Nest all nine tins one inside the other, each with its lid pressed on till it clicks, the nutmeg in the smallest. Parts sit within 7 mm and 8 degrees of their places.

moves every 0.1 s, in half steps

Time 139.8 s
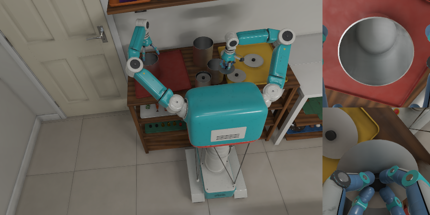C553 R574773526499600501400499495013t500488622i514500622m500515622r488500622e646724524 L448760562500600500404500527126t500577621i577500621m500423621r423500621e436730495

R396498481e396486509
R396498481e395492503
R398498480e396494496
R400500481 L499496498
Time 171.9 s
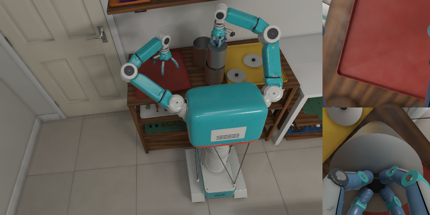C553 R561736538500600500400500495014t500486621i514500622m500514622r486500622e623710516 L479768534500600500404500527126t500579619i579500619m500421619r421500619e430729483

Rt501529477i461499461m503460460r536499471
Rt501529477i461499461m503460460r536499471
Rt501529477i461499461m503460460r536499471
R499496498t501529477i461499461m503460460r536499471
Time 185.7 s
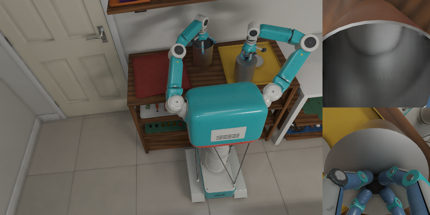C553 R608765533500600500400500495016t500486621i513500620m500515621r484500622e674724508 L545776589510599513401509510126t500588613i587500614m500413614r413500613e498736524

Rt500528478i465500468
hold
Lt500498501i498500501m500502501r501500501
Lt500490507i489500507m500510507r510500507
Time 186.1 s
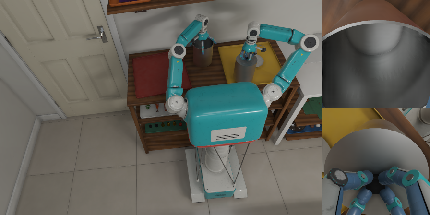C553 R608765533500600500400500495016t500486621i513500620m500515621r484500622e674724508 L545776589510599513401509510126t500588613i587500614m500413614r413500613e498736524

L499498498t500488508i488500508m500512508r512500508
Lt500489507i489500507m500511507r511500507
Lt500499500i498500501m500503501r503500501
Lt500486505i475500508m500526508r524500508
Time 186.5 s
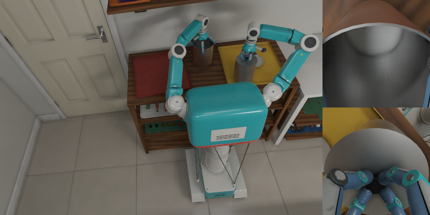C553 R608765533500600500400500495016t500486621i513500620m500515621r484500622e674724508 L545775589510599513401509510126t500580619i581500619m500419619r419500618e498736524

Lt500471508i452500508m500550508r548500508
L498500496t500461507i439500503m500563503r562500504
Lm500563502r563500503
hold
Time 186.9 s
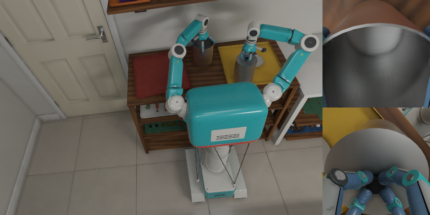C553 R608765533500600500400500495016t500486621i513500620m500515621r484500622e674724508 L545775589510599513401509511126t500575620i573500621m500422619r420500619e498736524

Lm499561502r564499502
L499494498i446499502m499561502r564499502
L498482496i446499502m499561502r564499502
L501472473i446499502m498562502r564499502
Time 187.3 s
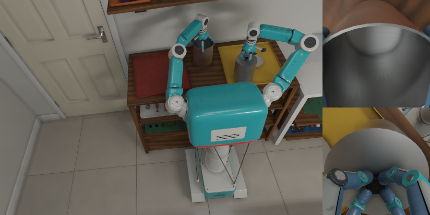C553 R608765533500600500400500495016t500486621i513500620m500515621r484500622e674724508 L545774589510599513401509510126t500575620i574500621m500422619r421500619e499736524

L506464442t499466506i448499503m498560503r560499504
L506470415t499467506i450499503m498558503r558499504
L508484404t499469506i452498504m497556504r556498505e434456473
L507492397t499469506i453498504m497555504r555498505e442458470
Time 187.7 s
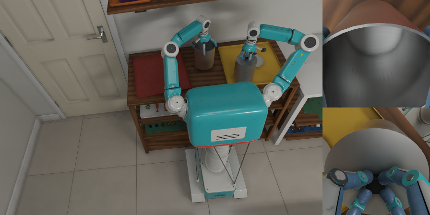C553 R608765533500600500400500495016t500486621i513500620m500515621r484500622e674724508 L546770576510599513401509510126t500575620i574500621m500422619r420500619e486727520

L509496396t499470506i454498504m496555504r555498505e453464471
L509496396t499470506i455498505m496554505r554498506e460470472
L509494396t499471506i456498505m496554505r554498506e469472472
L507494397t499471506i456498505m495553505r554498506e474472473
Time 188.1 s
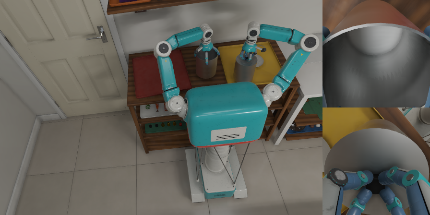C553 R608765533500600500400500495016t500486621i513500620m500515621r484500622e674724508 L548770551510599513401509510126t500575620i574500621m500422620r420500619e477720513

L508496399t499471506i457498505m495553505r554498506e481472474
L508504408t499471506i457497505m495553505r554498506e487478477
L507518421t499472506i458497505m495553505r554497506e491488486
L503524450t499472506i458497505m495553505r555497506e496496495
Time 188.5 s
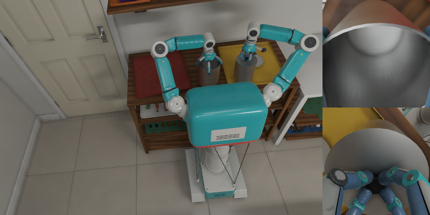C553 R608765533500600500400500495016t500486621i513500620m500515621r484500622e674724508 L549772532510599513401509510126t500575620i574500621m500422620r420500619e474715509

L501524478t499472506i458497505m494553505r555497505e498502501
L499516494t498472506i459497505m494553505r554497505
Lt498472506i459497505m494553505r554497505
Lt498472506i460497505m494553505r554497506
